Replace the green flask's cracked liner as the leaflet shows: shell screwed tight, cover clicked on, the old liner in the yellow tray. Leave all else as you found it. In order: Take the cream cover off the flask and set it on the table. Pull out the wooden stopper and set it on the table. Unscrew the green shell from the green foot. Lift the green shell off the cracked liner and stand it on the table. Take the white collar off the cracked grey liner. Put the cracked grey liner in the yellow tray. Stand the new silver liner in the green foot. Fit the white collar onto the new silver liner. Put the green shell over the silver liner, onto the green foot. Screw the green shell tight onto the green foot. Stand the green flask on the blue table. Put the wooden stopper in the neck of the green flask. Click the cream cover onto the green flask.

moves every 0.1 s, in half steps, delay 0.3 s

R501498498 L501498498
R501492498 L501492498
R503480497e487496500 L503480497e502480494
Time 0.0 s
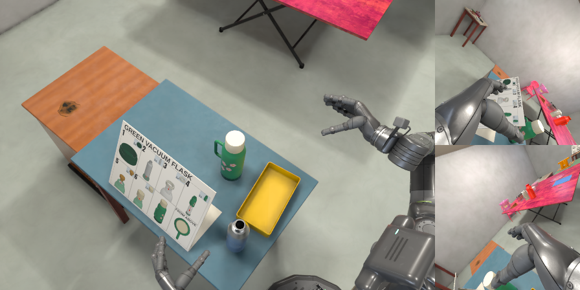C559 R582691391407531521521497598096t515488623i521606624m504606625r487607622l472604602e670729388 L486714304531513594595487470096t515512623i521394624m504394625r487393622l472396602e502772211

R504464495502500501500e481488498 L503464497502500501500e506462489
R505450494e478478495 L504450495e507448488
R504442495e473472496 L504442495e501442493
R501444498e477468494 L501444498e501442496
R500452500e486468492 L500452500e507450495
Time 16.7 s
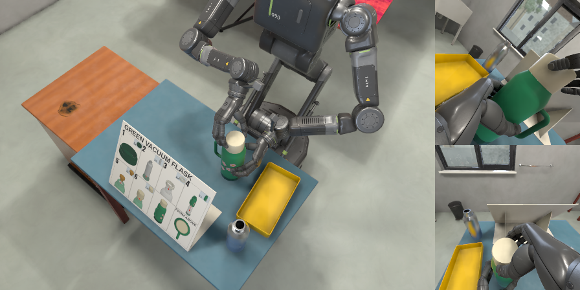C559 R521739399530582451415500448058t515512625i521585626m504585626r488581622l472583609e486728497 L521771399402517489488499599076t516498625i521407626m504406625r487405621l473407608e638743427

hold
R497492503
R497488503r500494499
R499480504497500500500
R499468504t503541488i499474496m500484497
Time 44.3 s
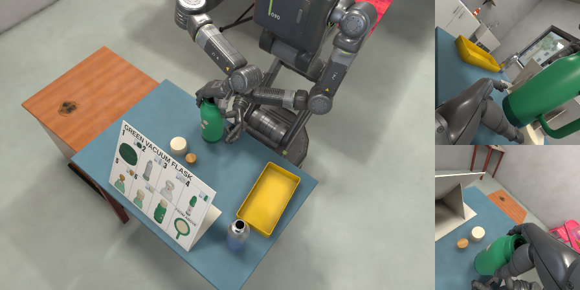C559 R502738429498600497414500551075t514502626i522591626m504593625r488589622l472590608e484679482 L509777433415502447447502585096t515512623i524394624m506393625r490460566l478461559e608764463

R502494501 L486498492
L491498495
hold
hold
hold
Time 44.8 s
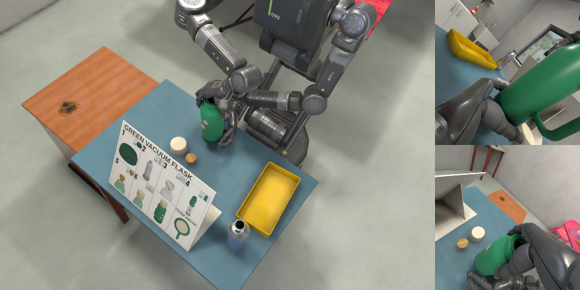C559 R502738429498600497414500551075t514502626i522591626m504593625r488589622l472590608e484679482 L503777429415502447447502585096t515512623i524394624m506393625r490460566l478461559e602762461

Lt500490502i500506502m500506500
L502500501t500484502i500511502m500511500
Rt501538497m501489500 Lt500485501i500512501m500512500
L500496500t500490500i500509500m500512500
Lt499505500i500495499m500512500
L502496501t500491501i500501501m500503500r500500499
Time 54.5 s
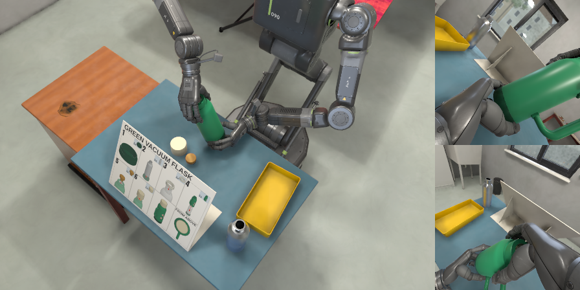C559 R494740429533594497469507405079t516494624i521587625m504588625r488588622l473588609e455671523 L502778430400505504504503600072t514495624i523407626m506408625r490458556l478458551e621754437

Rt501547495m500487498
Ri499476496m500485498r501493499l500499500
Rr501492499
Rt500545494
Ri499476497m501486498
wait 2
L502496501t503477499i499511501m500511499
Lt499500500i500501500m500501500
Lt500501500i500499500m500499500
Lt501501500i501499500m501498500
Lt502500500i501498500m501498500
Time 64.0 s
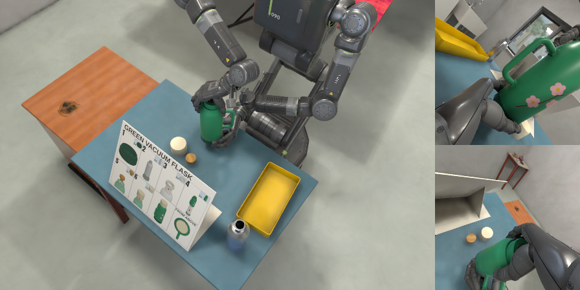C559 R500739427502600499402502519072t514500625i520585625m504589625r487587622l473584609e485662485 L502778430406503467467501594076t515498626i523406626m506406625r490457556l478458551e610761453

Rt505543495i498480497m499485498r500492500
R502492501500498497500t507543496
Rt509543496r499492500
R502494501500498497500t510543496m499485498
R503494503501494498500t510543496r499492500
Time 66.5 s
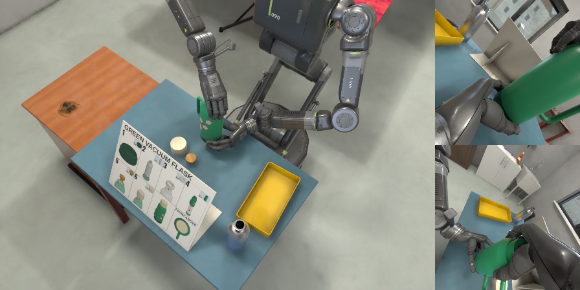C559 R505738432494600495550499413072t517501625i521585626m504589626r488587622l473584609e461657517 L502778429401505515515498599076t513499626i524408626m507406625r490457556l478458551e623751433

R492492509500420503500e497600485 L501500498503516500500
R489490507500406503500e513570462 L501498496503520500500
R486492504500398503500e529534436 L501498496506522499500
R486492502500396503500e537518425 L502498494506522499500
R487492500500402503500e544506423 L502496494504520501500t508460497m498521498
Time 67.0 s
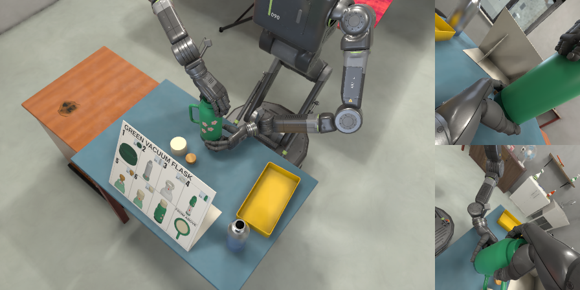C559 R503738434496600493589500454072t515501625i521585626m504590626r488588622l473584609e455682518 L502778430404505527527498596077t514499626i524408626m507407625r490457556l478458551e624748429

R490492500502414501500e546496427 L501498496503518500500
R491492498502430501500e543484440 L501498498503514500500
R493494499500450503500t500543495m500485498e534484455 L501498498504510498500
R497492500499468502500 L500498500504508498500
R497494503499482502500
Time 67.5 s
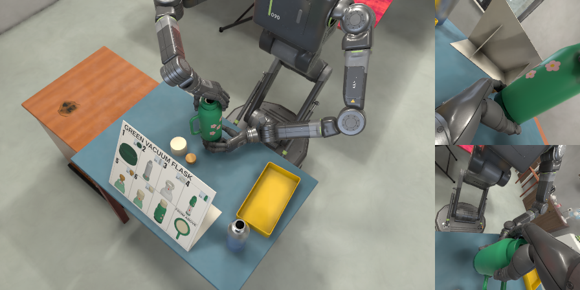C559 R500738433502600493594500534072t515500625i521585626m504589626r488588622l473584609e465688501 L502778429410505543543496590077t515499626i524408626m506407625r490457556l478458551e624743424

hold
hold
Lt506462498i497519501m499519499
Lt503482501i498509501m499509500
L502500501t500501500i501500500m500501500
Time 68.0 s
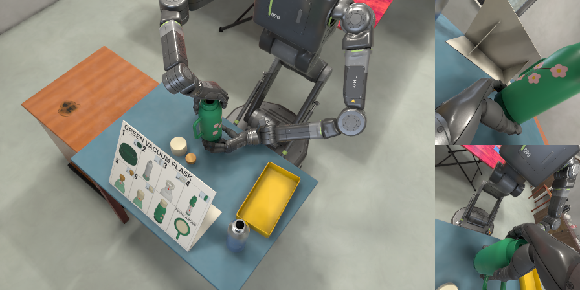C559 R499738433503600494585501552072t515500625i521585626m504589626r488587622l473584609e470686495 L502778429412505547547495588077t516499626i524408626m506407625r490457556l478458551e623741422

L502498501i500499500m500499500
Lt500501500i500498500m500498500
Li499498500m500498500
L502496501t500502500i500497500m500497500
L506496499t500506499i500491499m500488500r500502503l500501501
Rt501543495i499476496 L511496496t500508498m500490500r500502506l501502505
R503494503499508502500 L518496494499498502500i500494498r500502506l501501504
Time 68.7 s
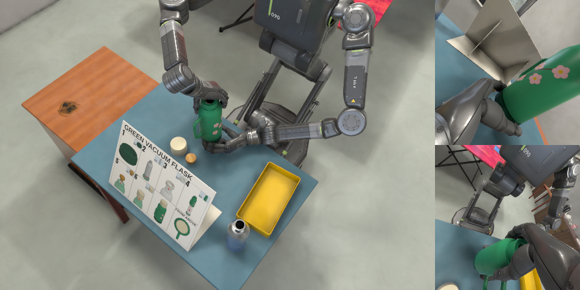C559 R499738433503600494585501553072t515500625i521585626m504589626r488588622l473584609e470686495 L502778429412505547547494588083t515502626i524404626m507404626r490457556l478458551e623741422

R505494504500520500500 L521496494499496502500t500504498r500500503l501501506
R506494505500540500500 L522496495500492500500r500500502
R509494505501560498500e465498546 L518496497500486500500t500502499r500500502l500501504
R512494504501584498500e457494560 L512496504500482500500r500500502l500500502
R514494501501600498500e454488573 L507498508499478502500r500500502
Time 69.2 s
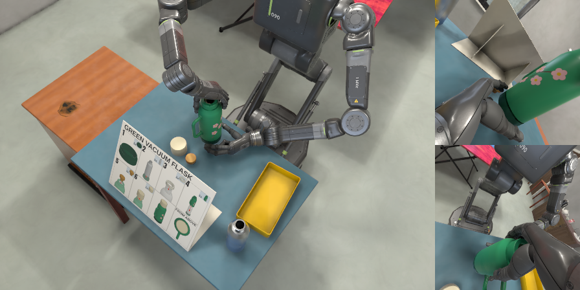C559 R499738433502600494589501545072t516500625i521585626m504589626r488587622l473584609e469686496 L506778427411505546545495589096t515510623i524395624m507394626r490460562l479461557e626741421

R514492498501610498500e458478574 L504496511499476502500r500500502
R514494496503612500500e469466565 L504500511498476499500
R513492493501602498500e483442543 L504496508498478499500
R512492492501590498500e494434526 L502498507500482500500
R509494492500582500500e506424512 L502500507499482502500
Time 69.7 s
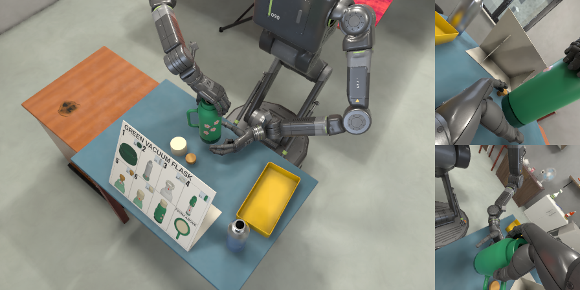C559 R502738433497600497594501467072t516500625i521585626m504589626r488587622l473584609e459684511 L508777428405505529529495596096t515512623i524395624m507394626r490460565l479461559e630745427

R508494491500576500500 L502498507499484502500
R506494492501572498500 L502498507500484500500
R505494491501572498500e515468484 L502498507500486500500
R503494490503574500500e516488474 L502498507500484500500
R500494490503580500500e518492468 L502498507500484500500
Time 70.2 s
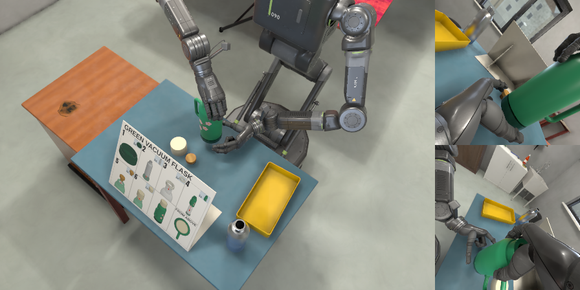C559 R504738431497600501547502412072t516500625i521585626m504589626r488587622l473584609e458668517 L508778428401505514514496599096t515512623i524395624m507394626r490460566l479461559e629750432

R499492489502584501500e527486457 L501496508499482502500
R497494487502596501500e539484442 L501498508499480502500
R494494488503608500500e549488429 L501498511500476500500
R489494488503616500500e555492426 L500498510498474499500
R488496490504616501500e561498424 L500498510498474499500
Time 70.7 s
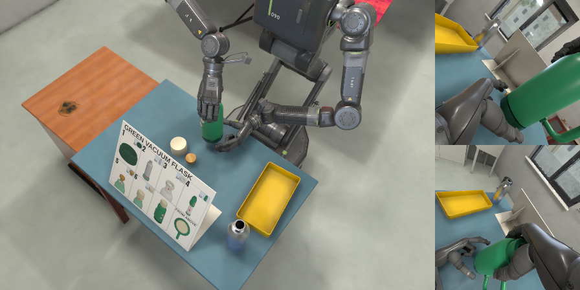C559 R504738428499600505480505402072t516500625i521585626m504589626r488587622l473584609e462662511 L508778429400505499499496600096t515512623i524395624m507394626r490460566l479461559e627754438

R487496494504616501500e562502429 L500498510499476502500
R486496499506616499500e557516436 L500498510499476502500
R485494503506614499500e554520443 L492498509499476502500
R487496507506606499500e544524455 L485498506498478499500
R488496508503592500500e534526464 L479500501500480500500
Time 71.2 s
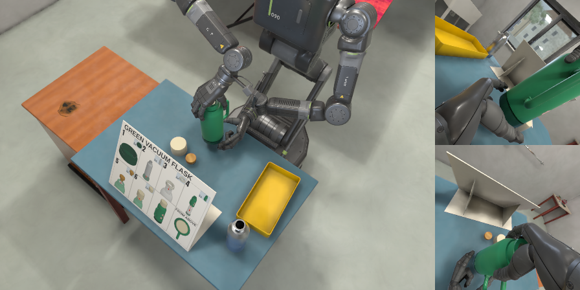C559 R501738425505600505407506464072t516500625i521585626m504589626r488587622l473584609e476661493 L508778431403505478478497597096t515512623i524395624m507394626r490460566l479461559e621759447

R492494507503574500500e523522478 L477498497500484500500
R495496506503550500500e517516483 L478498498500490500500
R498494506501530498500e509510489 L484496497500494500500
R500494503500514500500 L491496498
hold
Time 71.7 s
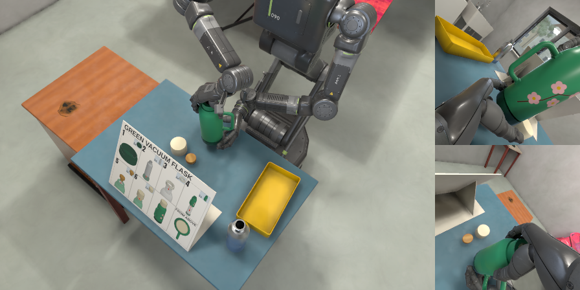C559 R498738426509600502410507542072t516500625i521585626m504589626r488587622l473584609e486667483 L504778430408505461461497592096t515512623i524395624m507394626r490460566l479461559e611762455

hold
R500494503501498498500
R500494503
hold
hold
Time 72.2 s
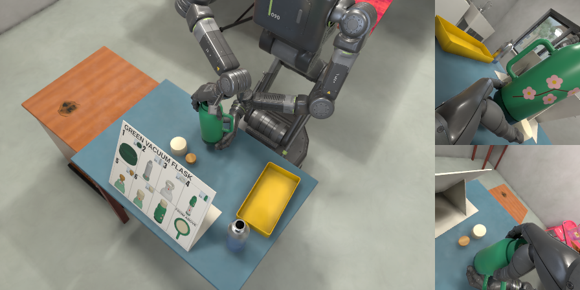C559 R498738426509600501414507550072t516500625i521585626m504589626r488587622l473584609e487669482 L502778429409505460460497591096t515512623i524395624m507394626r490460566l479461559e608762456

hold
hold
R502498501
hold
hold
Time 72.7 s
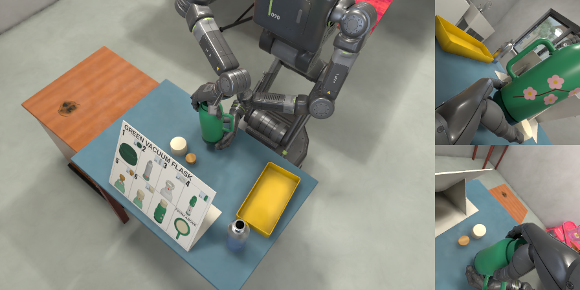C559 R498738426509600502414507550072t516500625i521585626m504589626r488587622l473584609e487669482 L502778429409505460460497591096t515512623i524395624m507394626r490460566l479461559e608762456

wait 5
Lt500489502i500510502m500505500
L500500503t500483502i500515502m500511500
Lt500484501i500515501m500511500
L500498503t500488500i500498500m500511500
Lt500502500m500511500
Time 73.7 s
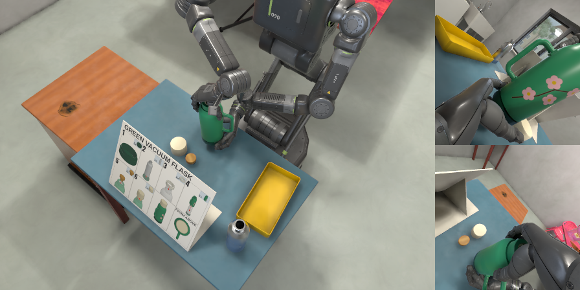C559 R498738426509600502414507550072t516500625i521585626m504589626r488587622l473584609e487669482 L502778429409505460460497591096t515510623i524397625m507395626r490460566l479461559e608762456

L502496501t500490501i499507501m500503500
Lt501471498i499518500m499511499r500500498l500500498
Lt503454492i498525499m499518497r500500497l501500497
Lt504451490i498524499m499523497r500500497
Lt504454490i498525499r500500497l501499497
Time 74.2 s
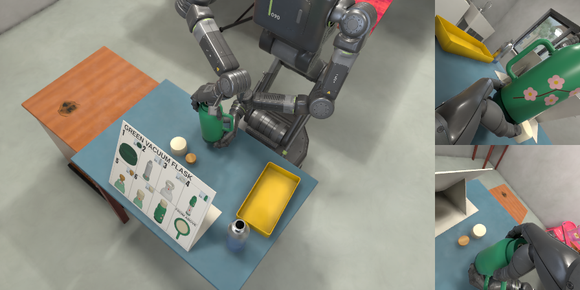C559 R498738426509600502414506550072t516500625i521585626m504589626r488587622l473584609e487669482 L502778429409505460460497591080t515499624i524404626m507406626r490460566l479461559e608762456

Lr500500497
Lm500524497r500500497l500500498
R502494501500494500500 Lr500500497l500500498
R502494501499484502500 L502498501500504500500
R504494501497468500500 L502496501500508500500r500499497l500499498
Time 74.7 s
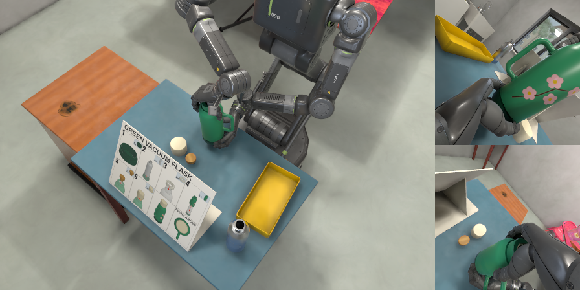C559 R498738426509600502414507550072t516500625i521585626m504589626r488587622l473584609e487669482 L502778429409505460460497592074t515495624i524406625m506405625r490460561l479460555e608762456

R506494499497452500500 L502496501500510500500
R508494496497432500500e482476519 L503498500500514500500
R511494496496416502500t499542495r500492500e473470530 L503498500500518500500r499499499l500499499
R514492498493402502500e463472540 L504496498500522500500
R514494501493396502500e454474550 L503496500502524501500t503456491m500523497r500499499l500499499
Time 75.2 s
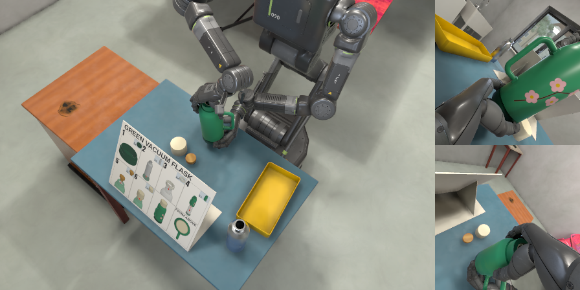C559 R499738426509600503405507532072t517500625i521585626m504589626r488587622l473584609e485667484 L502778429407505463463497593074t515495624i524406625m506405625r490459557l479459552e610762455

R513494503495392503500e448482558 L503498500503524500500
R513494506495392503500e446488564 L503498500501524498500
R512494507493390502500e444498570 L504498498500524500500
R511492512493390502500e444500576 L504496498500524500500
R508492512493392502500e451510571 L503496500500524500500t504457492i499525500r499499500
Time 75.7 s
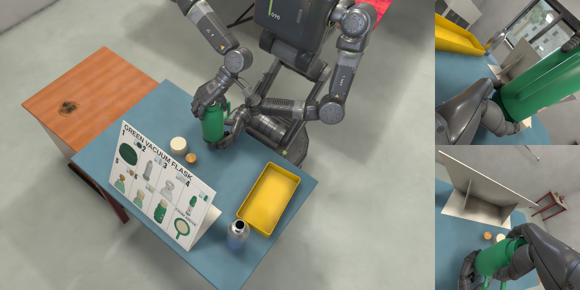C559 R502738425504600504413506450072t517500625i521584626m504589626r487586622l473584609e475661494 L502778429402505481481496598075t515495624i524406625m506405625r490458556l478458551e616759447

R507492513493396502500t498543495i500477497e463504562 L503496500503524500500
R504496511494408501500e478498544 L504498498503520500500
R502494510494424501500e486492533 L504496498500516500500
R502494507494434501500 L501496498500514500500
R501496508494436501500e478544521 L503498500500514500500
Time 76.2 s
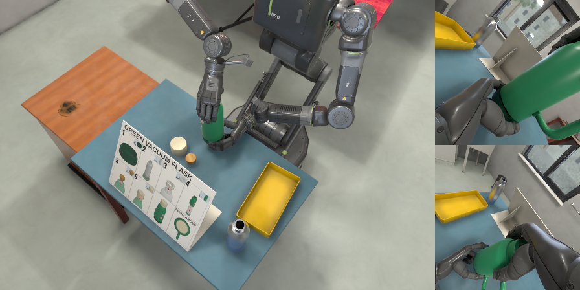C559 R504738428500600502489502401072t517500625i521584626m504589626r487586622l473584609e463662511 L503778429400506501501496600075t514495624i524406625m507405625r490457556l478458551e622755439

R499494507494434501500e471580520 L501496498500514500500
R498496509496434502500e477590512 L501498498501514498500
R497496510496430502500t497543495 L500498500501516498500t505456491m499523497
R496494512496420502500 L503496500502518501500
R496496512493412502500 L504498498500520500500
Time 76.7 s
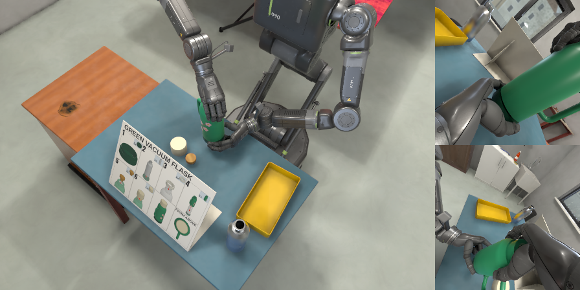C559 R505737429499600498548499412072t517500625i521584626m504589626r487586622l473584609e457669517 L503778429401506514514495599075t515495624i524406625m507405625r490457556l478458551e625751434

R494496511493402502500 L503498497500520500500
R491496508495394503500e533528434 L501496496500522500500
R489496507495394503500e541512423 L501496496502522501500
R491496505495402503500e545502425 L503496497503522500500
R492496504495418503500e543498434 L503496500501518498500
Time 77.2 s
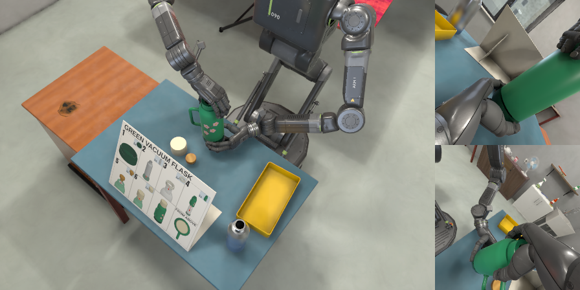C559 R503737432501600494593497464072t516500625i521584626m504589626r487587622l473584609e457685514 L503778430405506529529494596075t515495624i525406625m507405625r490457556l478458551e626748429

R493496502497434503500e540496447 L503496500500514500500
R495494503497454503500 L502496501500510500500
R497496503497470503500 L500498500500508500500
R497494503499486502500
hold
